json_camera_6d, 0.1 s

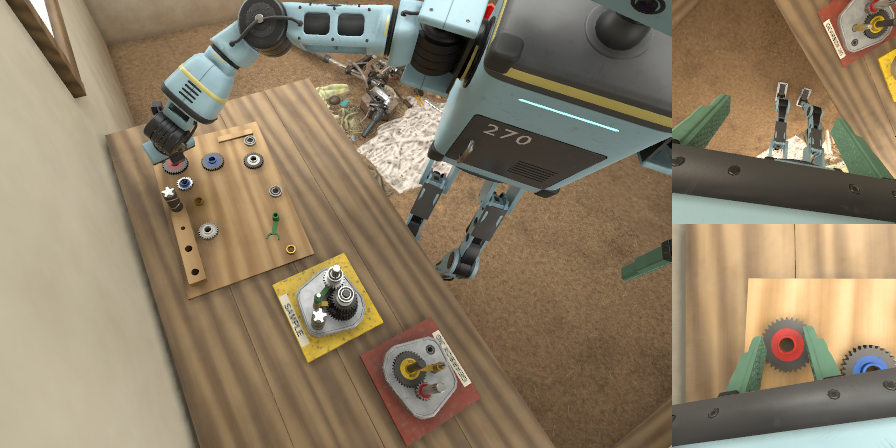R -447 -188 977, -39 5 92, 78 -51 36, 41. L 475 88 506, -9 47 88, -94 -34 9, 110. Base. Camera 1624, 9 -47 -88
{"right": {"position": [-0.447, -0.188, 0.977], "rotation": [-0.488, -0.859, -0.156, 0.783, -0.510, 0.356], "gripper": 0.041}, "left": {"position": [0.475, 0.088, 0.506], "rotation": [-0.341, 0.814, -0.470, -0.936, -0.342, 0.088], "gripper": 0.110}, "base": [0.000, 0.000, 0.000]}

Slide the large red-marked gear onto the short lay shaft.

{"right": {"position": [-0.447, -0.181, 0.987], "rotation": [-0.488, -0.859, -0.156, 0.783, -0.510, 0.356], "gripper": 0.041}, "left": {"position": [0.475, 0.088, 0.506], "rotation": [-0.341, 0.814, -0.470, -0.936, -0.342, 0.088], "gripper": 0.110}, "base": [0.000, 0.000, 0.000]}
